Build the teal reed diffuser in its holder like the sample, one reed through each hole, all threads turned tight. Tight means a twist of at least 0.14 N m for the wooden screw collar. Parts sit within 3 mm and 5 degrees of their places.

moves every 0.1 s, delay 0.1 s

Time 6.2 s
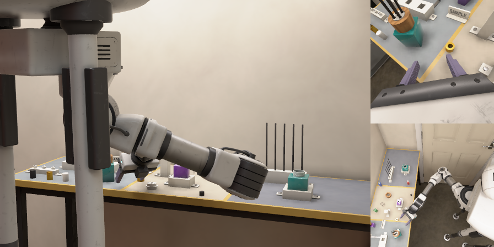C508 R456603634466566566589500546068e534573525

R524472478500503501500
R534481469501503500500
R538487466501503500500e504482442
R536489467500503500500
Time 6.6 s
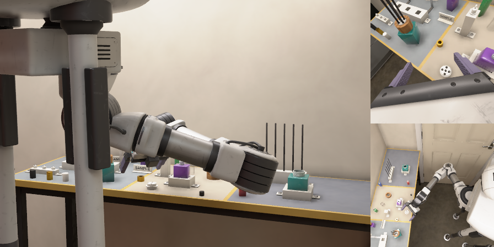C508 R468592624468566568590499543104e537567512

R530491473500503500500
R522493481500502500500
R511497490
R504499497
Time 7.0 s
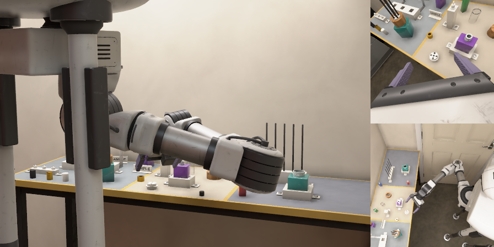C508 R479589614470566569592500540104e536560493

hold
hold
R496513510500500500464
R492525519
R489530523
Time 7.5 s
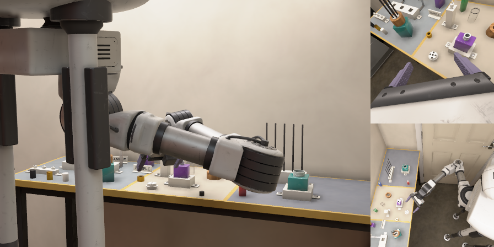C508 R478592616470566569592500540101e536563496

R491527522500501500500
R493521518
R495515513
R497508506
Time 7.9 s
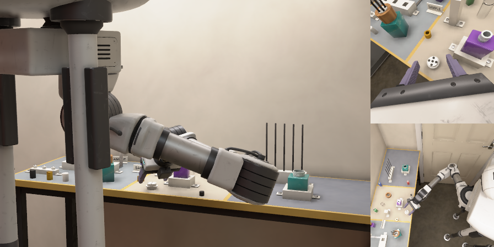C508 R475602624471566569592500539068e535570503

R499503502
R500500500
hold
R500500500500500500460
R500500500500500500460
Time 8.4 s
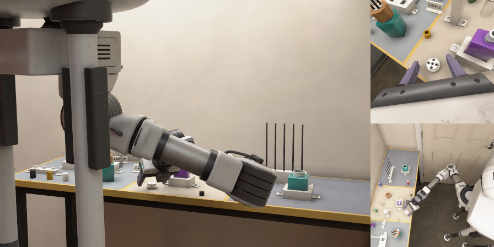C508 R474604625471566570592500539068e535571505

R500500500500500500460
R500500500500500500460
R500500500500500500460
R500500500500500500467
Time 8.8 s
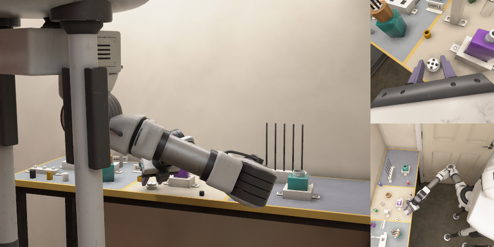C508 R474604625471566570592500539034e535572505

hold
hold
R501497499
R506484497499502500500
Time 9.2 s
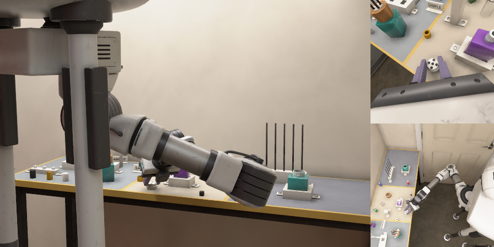C508 R474604625471566570592500539028e535572505

R514471494498504500500
R529470487497508500500
R543476481495513500500
R552481479495516500500
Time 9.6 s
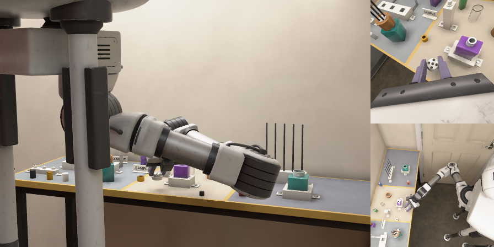C508 R480595623475567569594501533028e537565501

R554484480496517499500
R556487482496517499500
R557489483496518499500
R558490484497518499500
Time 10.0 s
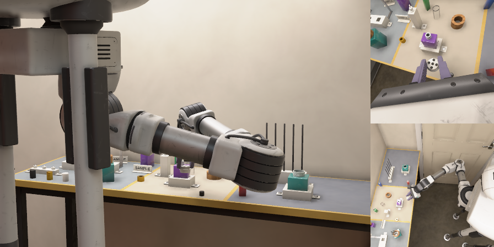C508 R503587614492572569600502510028e536558488

R558490485499518499500e495489480
R558491486500518499500e495491483
R558491486500518498500e496493486
R559491487501518498500e496496488
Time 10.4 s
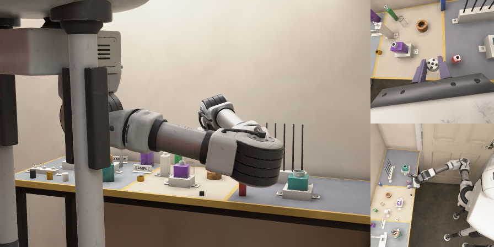C508 R528583608511574567599500483028e534553480

R559492488502518498500e497497492
R560493489503518498500
R560495490503518498500
R559498493504517498500
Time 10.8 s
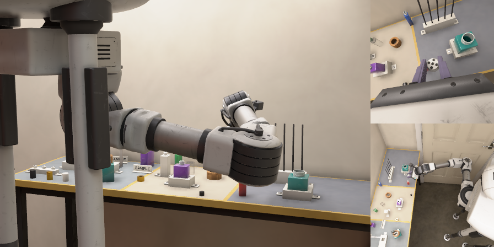C508 R556579603532571563590499455028e533552476

R555501495505516497500
R542506497504513497500
R527510499503508498500
R512508500
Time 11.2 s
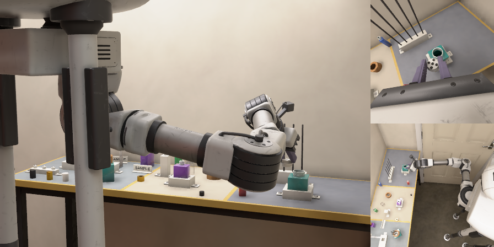C508 R575580601545567559579500439028e533555478

R504504500500501500500
hold
R499500500500500500500
R500500502
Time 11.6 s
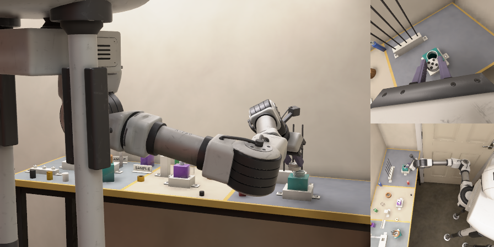C508 R579582601548566558577500436028e533557479

R506500508501500500500
R512501515502500500500
R513502516502500500500
R510503512502500500500
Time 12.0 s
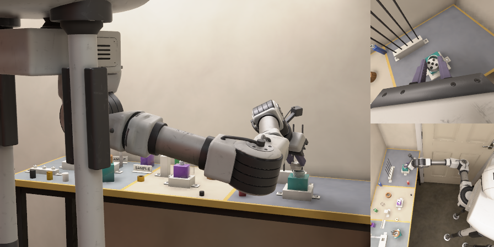C508 R582583605548565559577501437028e534558481

R506502507
R503503503
R501503501
R500503500
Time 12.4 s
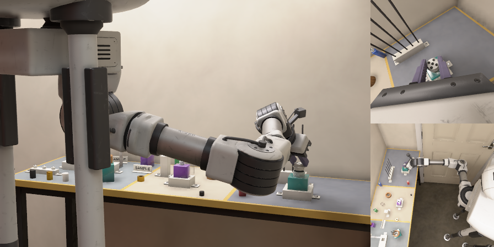C508 R584584608548564560577502437028e535559485

R500504500
R500505500
R500506500
R500506500
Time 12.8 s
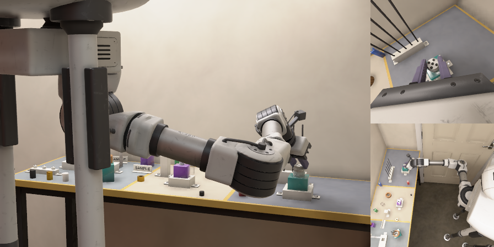C508 R584585608548564560577502437028e534560485

R500504500
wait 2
R500502500500500500540
R500502500500500500540
R500502500500500501540
R500502500500500501540
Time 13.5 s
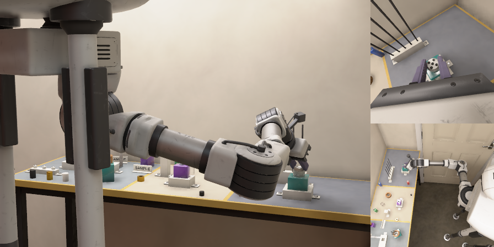C508 R584586608548564560577502437028e534561485

R500502500499500500540
R500502500499500500540
R500501500500500501540
R500500500500500500534
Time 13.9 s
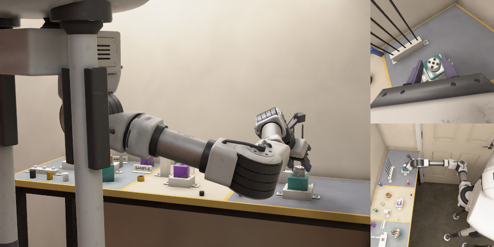C508 R584587608548564560577502437054e534561485

R500499500500500500500
hold
hold
hold
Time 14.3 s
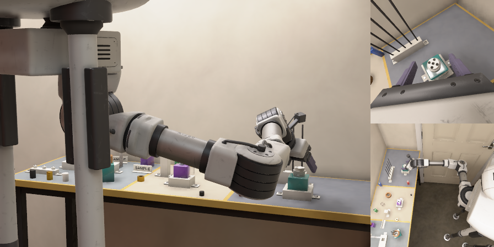C508 R584587608547564560577502437081e534561485

R498493501498499500500
R495480503495496499500
R490476508488490499500
R483485512480483499500
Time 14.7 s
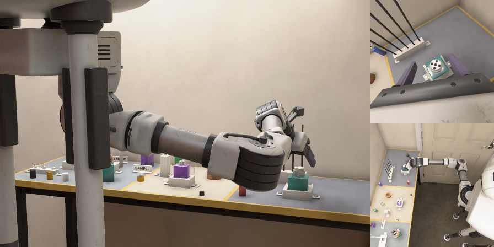C508 R583582609546567559580498440081e535557486

R478494517475478499500
R475499519474477499500
R471499522475477499500
R466500526476476500500
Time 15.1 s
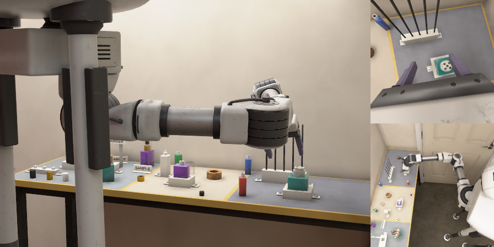C508 R573579616531585543594480471081e541539498

R462502531478476502500
R459504535481478503500
R458505536484480504500
R457505537486481504500
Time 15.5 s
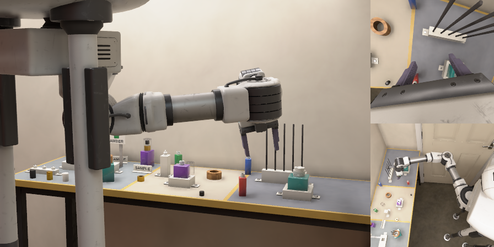C508 R557580629518595524597480510081e541530521

R458506537488483504500
R458508537489484504500
R459510536490485505500
R460512535491486505500
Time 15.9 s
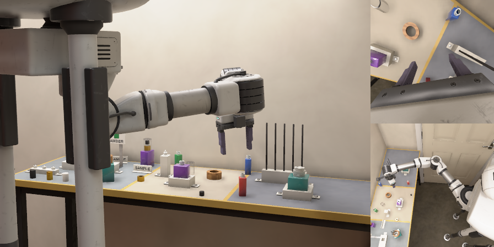C508 R539583644507599509592490537081e535529545

R465513531493488505500
R473512524495491504500
R484508515497494502500
R493503506
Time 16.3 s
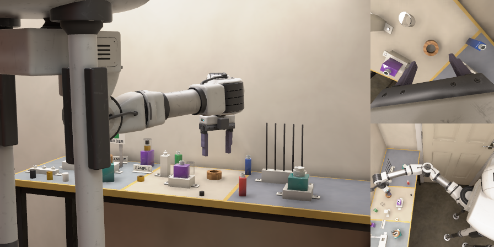C508 R525588656500600500585500552081e526531564

hold
hold
hold
R500515502
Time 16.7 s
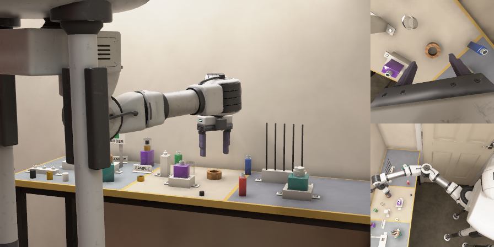C508 R524588657500600500585500553081e524532566

R500530502
R500537502
R501534501
R500527501
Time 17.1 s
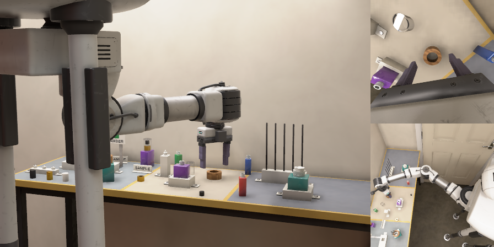C508 R524600658500600500585500553081e524537567

R500519500
R500510500
hold
hold
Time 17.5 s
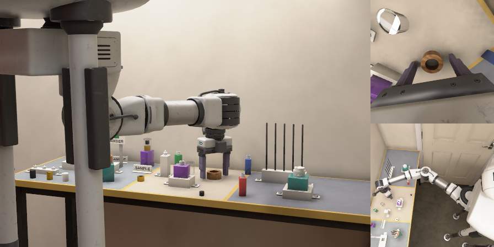C508 R524607658500600500585500553081e524541567

hold
R500500500500500500465
hold
hold
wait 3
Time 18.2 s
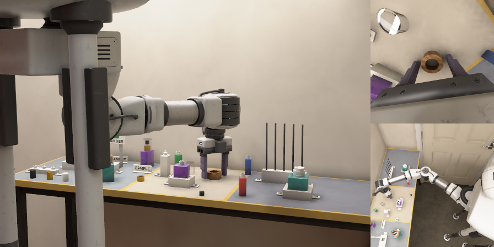C508 R524607658500600500585500553062e524541567

hold
hold
R501492499500499500494
R501477497500498500500
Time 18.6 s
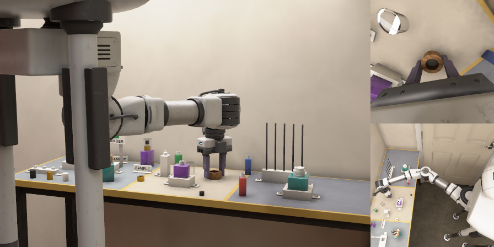C508 R524607658500600500585500553050e524541567

R504465490500495500500
R509460479500489500500
R514461470500483501500
R517464466500480501500
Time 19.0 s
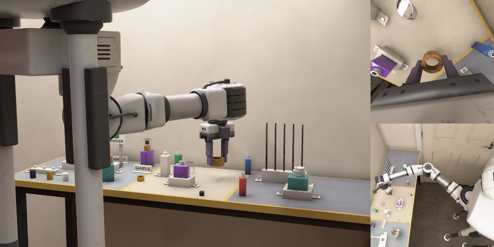C508 R527592652500600500578500563049e527535562

R521468464500477500500
R526473464500474500500
R531477465499472500500
R535482467499471500500
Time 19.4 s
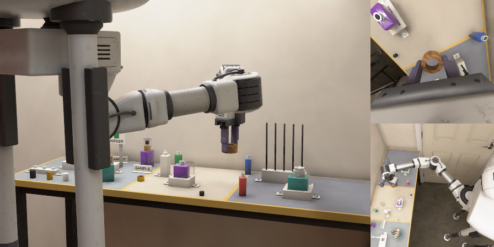C508 R537580637500600501551499586049e534528547

R538485468500470500500
R541488469500470500500
R542491470500469500500
R543494471500468500500
